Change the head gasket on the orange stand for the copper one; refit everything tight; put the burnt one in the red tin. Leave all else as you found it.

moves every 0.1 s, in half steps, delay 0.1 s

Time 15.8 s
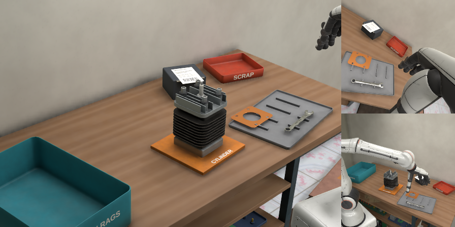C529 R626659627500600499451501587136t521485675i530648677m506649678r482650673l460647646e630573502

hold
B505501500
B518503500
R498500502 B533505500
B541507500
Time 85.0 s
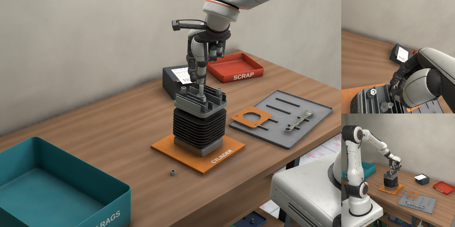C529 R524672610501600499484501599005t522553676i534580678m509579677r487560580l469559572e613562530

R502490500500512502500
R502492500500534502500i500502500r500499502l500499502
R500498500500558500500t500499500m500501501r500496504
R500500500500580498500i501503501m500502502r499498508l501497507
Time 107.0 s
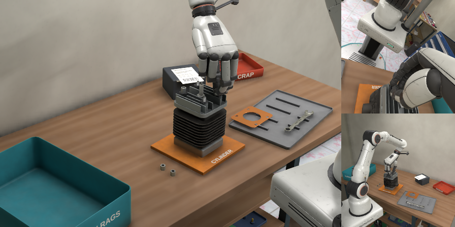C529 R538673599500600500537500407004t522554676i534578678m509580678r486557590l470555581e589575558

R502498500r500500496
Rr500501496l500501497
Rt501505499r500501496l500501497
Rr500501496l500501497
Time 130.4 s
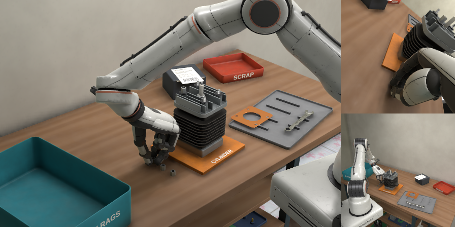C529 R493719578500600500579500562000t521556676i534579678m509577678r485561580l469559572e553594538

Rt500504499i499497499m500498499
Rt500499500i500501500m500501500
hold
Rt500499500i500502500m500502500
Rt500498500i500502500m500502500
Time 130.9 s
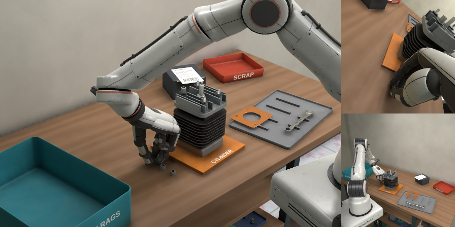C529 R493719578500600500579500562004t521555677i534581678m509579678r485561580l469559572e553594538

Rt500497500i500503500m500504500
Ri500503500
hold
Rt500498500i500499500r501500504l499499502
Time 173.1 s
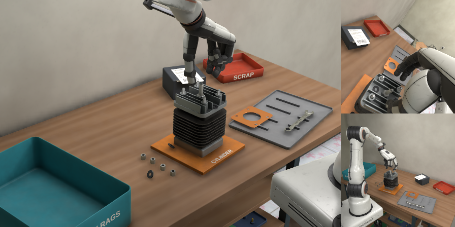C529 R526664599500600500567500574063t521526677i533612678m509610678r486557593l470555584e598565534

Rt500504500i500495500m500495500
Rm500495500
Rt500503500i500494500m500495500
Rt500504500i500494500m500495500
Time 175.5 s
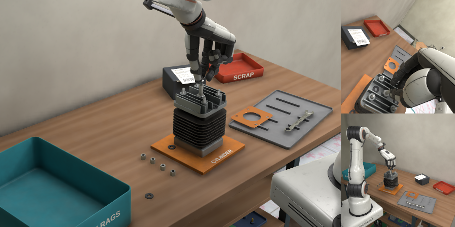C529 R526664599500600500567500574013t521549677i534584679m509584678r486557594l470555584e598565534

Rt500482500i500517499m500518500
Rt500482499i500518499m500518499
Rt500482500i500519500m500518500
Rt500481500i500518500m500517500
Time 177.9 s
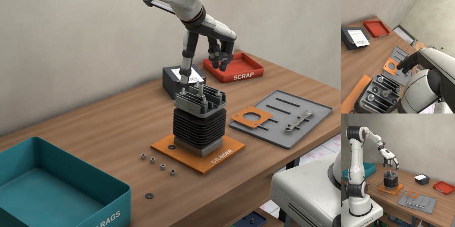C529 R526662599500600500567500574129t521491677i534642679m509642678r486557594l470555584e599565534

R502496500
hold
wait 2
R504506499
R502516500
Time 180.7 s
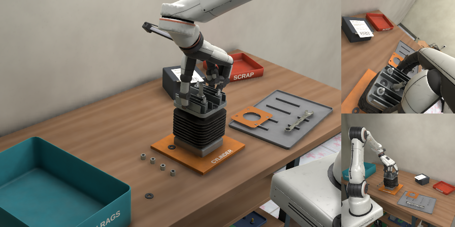C529 R526679599500600500567500574106t521504677i534631678m509632678r486557587l470557579e592567537

R502468500r500501496l500501497
R502458500
R504448499r500501496l500501497
R504446499498500500500
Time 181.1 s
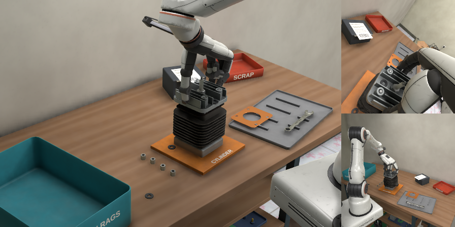C529 R526673599500600500567500574106t521504677i534631678m509631678r486558583l470558575e595566535

R502452500
R502464502r499502498l500501499
R504476499
R502486500
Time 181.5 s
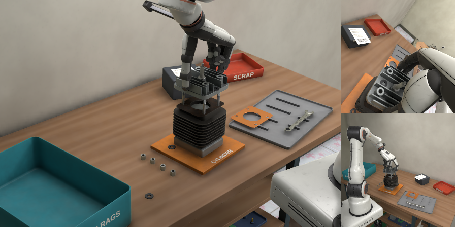C529 R526665599500600499567501574106t521504677i534631678m509631678r486559580l469559573e598565535

R502492500
hold
hold
hold
R495494505
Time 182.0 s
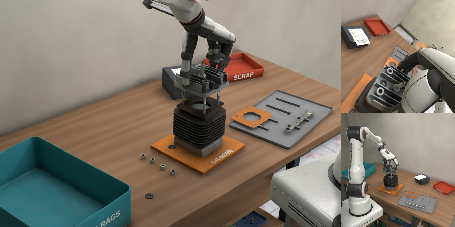C529 R526664599500600499567500574106t521504677i534631678m509631678r486560580l469560573e598565535

R486494511500498500500
R471496519500496500500
R456496528502494502500
R440494539502492502500
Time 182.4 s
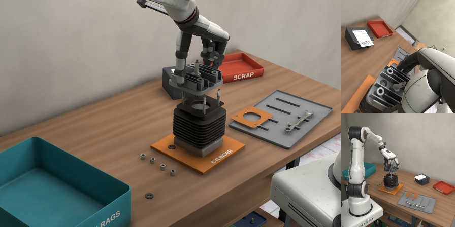C529 R521664602500600499566500576106t521504677i534631678m509631678r486560580l469560573e594566536

R427494547500492502500
R420496552500490502500
R418500554500490502500
R425510549502490502500
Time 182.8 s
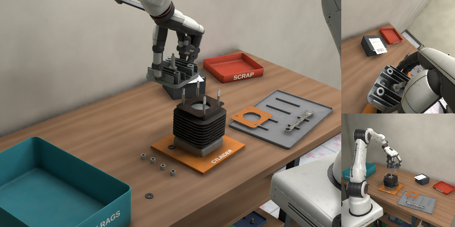C529 R504664613501600499560500580106t521504677i534631678m509631678r486560580l469560573e581573542

R430522544502490502500
R441536536501490504500
R451548533501488504500
R460562527503488504500
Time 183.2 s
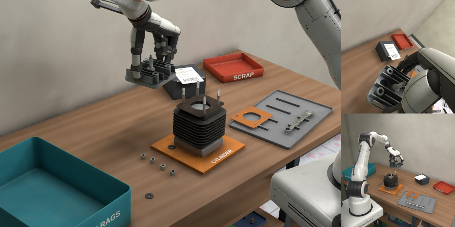C529 R488673623501600499553500585106t521504677i534631678m509631678r486560580l469560573e565585550

R463570522503490504500
R467574520503490504500
R469574519503490504500
R469574519501490504500
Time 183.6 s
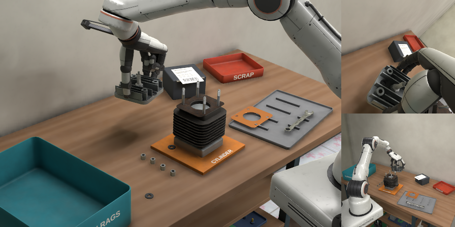C529 R480688627501600500547500588106t521504677i534631678m509631678r486560580l469560573e560592553

R471572519500490502500
R476566516502492502500
R480562514503494504500
R485550509501494504500
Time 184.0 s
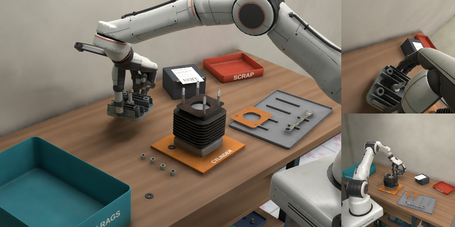C529 R473706632501600500541500591106t521504677i534631678m509631678r486560580l469560573e552605558

R491540506
R498528502
R502520502
R502512500
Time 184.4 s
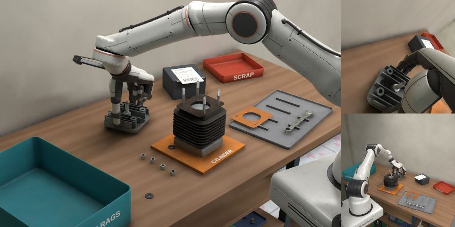C529 R472715633500600500540500592106t521504677i534631678m509631678r486560580l469560573e549609559

R502506500
hold
R504498499
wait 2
R502502500t501514501i499493501m500493500
Rt499500500i500500501m500499500
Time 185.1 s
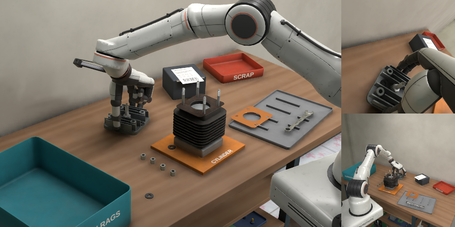C529 R472716633500600500540500592106t521504677i534631678m509631678r486560580l469560573e549609559

Rt500499500i500501500m500501500
Rt500499500i500502500m500502500
R504500497t500499500i500502499m500502500
Rt500498500i500503500m500503500
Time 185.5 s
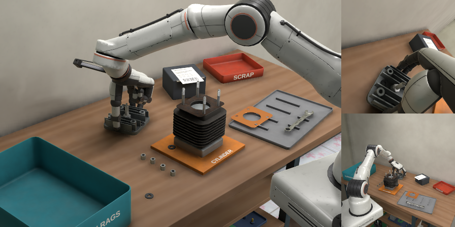C529 R472716633500600500540500592110t521501677i534633679m509633678r486560580l469560573e549610559

Rt500498500
Rt500497500i500501500r500499502l500499502
R502494500r500499505l501497504
R502488500r500499505l501497508
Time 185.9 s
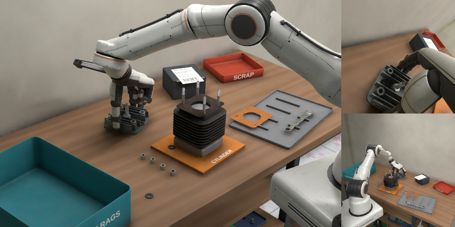C529 R472716632500600500540500592116t521498677i534635678m509636678r486559581l469559574e549610559

R502478500t500495500i500504500m500504500r500498509l501498504
R504466499l500500502
R506452497r500499507l500500502
R509438494500500498500i500501500r500500503
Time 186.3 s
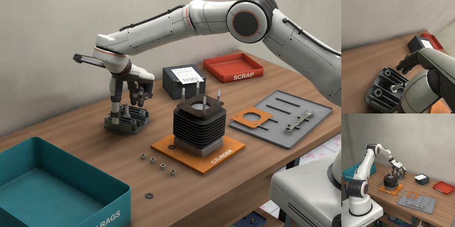C529 R472710632500600500540500592125t521493677i534639678m509639678r486557591l469557579e551606559

R517428491499502496500r500500503
R526426485499504496500l501500502
R535422480497506494500l501500502
R544416472497508492500l501500502
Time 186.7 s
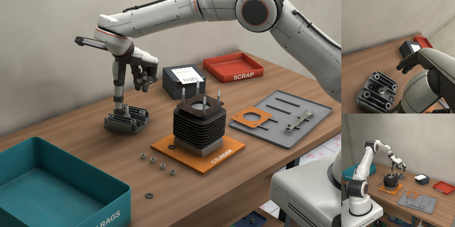C529 R476696630502600500541500591125t521493677i534640678m509639678r486557594l469557582e554600557

R550416469497510492500l500499502
R553416467494510491500
R557420466494510491500
R559428466494510491500l501500501
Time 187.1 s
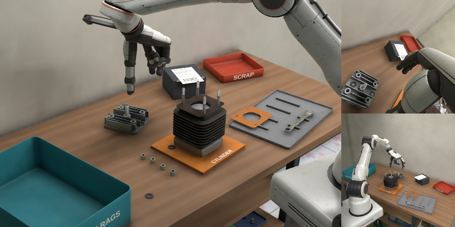C529 R488677623507600496549500587125t521493677i534640678m509639678r486557594l469556584e564587551

R564440461494512491500
R570454458494512489500
R576472455494510489500
R583484450492510491500
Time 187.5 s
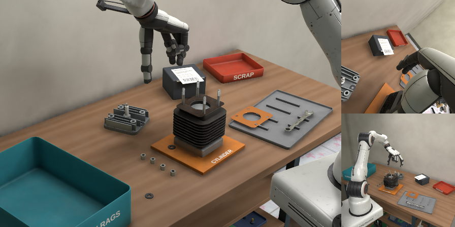C529 R503666614512599492556500583125t521493677i534640678m509639678r486557594l470556585e573579547

R586496447492510491500
R583502450494510489500
R570512458494510489500
R557522468492510491500
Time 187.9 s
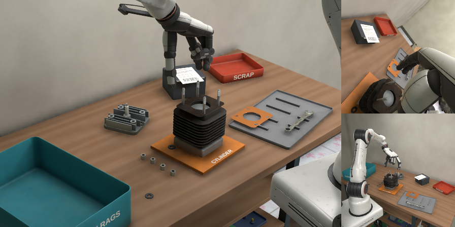C529 R518666604516598488561500579125t521493677i534640678m509640678r486557594l470556585e581573543

R541528479493510493500
R526530487495508493500
R513526494497506494500
R506520497497504496500
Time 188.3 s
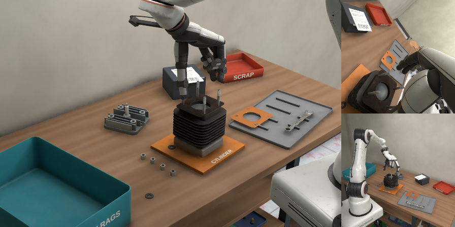C529 R526673600520597483566500575125t521493677i534640678m509639678r486557594l470556585e583572542

R504510499
hold
hold
hold
R502506500
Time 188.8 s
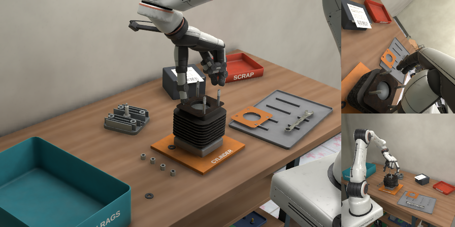C529 R526674599520596482567500574125t521493677i534640678m509639678r486557594l470556585e582573543

R502514500
R502528498
R502536498
R502540500
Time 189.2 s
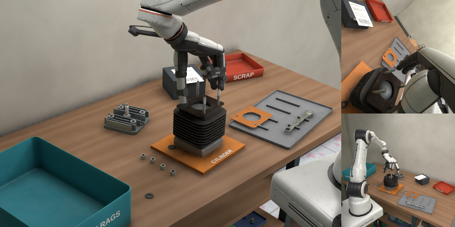C529 R526679599520596482567500575125t521493677i534640678m509639678r486557594l470556585e581573544

R504536499500500500500t500503500i500498500m500497500
R504526499t500505500i500496500m500495500
R502516500i500496500m500495500
R502508500t500505500i500496500m500495500
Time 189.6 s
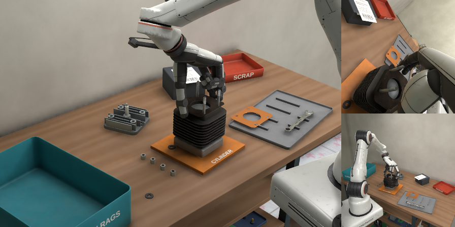C529 R526687599521596482567500575117t521497677i534636678m509635678r486557594l470556585e577575545

Rt500505500i500496500m500495500
Rt500505500i500496500m500495500
Rt500499500i500496500m500501500
Rt500501500i500501500m500499500
Rt500505501i500499500m500498500r500500499l500500499
Rt500511501i500498500m500495500r500500496l500500496
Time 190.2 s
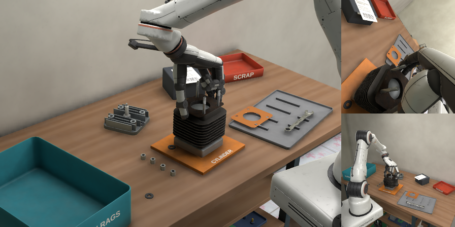C529 R526687599521596482567500574112t521499676i534632678m509633678r486557594l470556585e577575545

Rt500511501i500496500l501500496
Rm500495500r500500496l501501496
R502496500r500500496l501501496
R502492500r500500496
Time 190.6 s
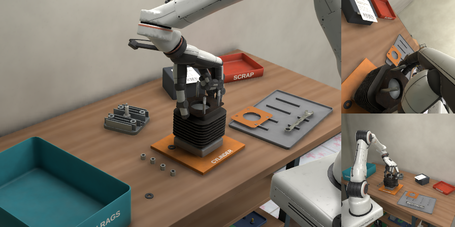C529 R526687599521596482567500574109t521502677i534632678m509633678r486557589l470557580e577575545

R502486498m500494500r500501496l500501497
R502478498r500501496l500501497
R502470500
R502462500r500501496l500501497
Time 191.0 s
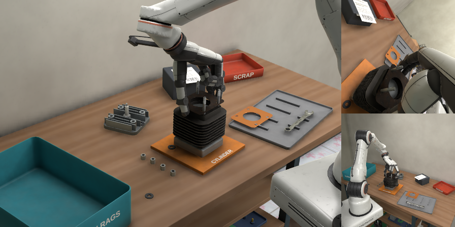C529 R526683599520596482567500575109t521501677i534632678m509633678r486557584l470558576e579574544

R504456499
R504456499
R502458500r499502498l500501498
R502462500
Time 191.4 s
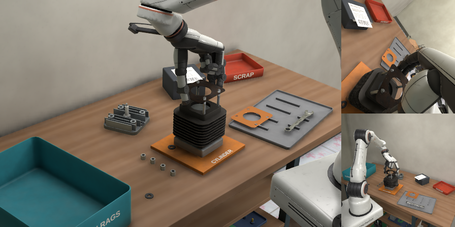C529 R526675599520596482567500575109t521501677i534632678m509633678r486558581l469559574e581573543

R502470500
R504480499r500502499
hold
hold
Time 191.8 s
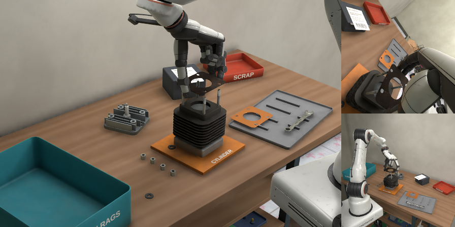C529 R526670599520596482567500574109t521501677i534632678m509633678r486561579l469560572e583572542

R502498500
hold
hold
R505498507
R510498521
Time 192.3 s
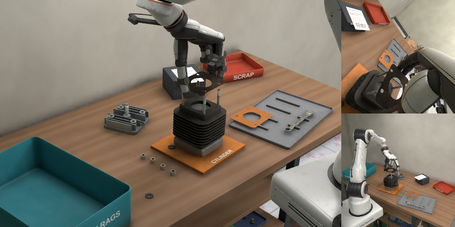C529 R526670599521596482567500574109t521501677i534632678m509633678r486561579l469560572e583572542

R515498540500500502500
R519498556503500504500
R525496577505498503500
R529496590505498503500
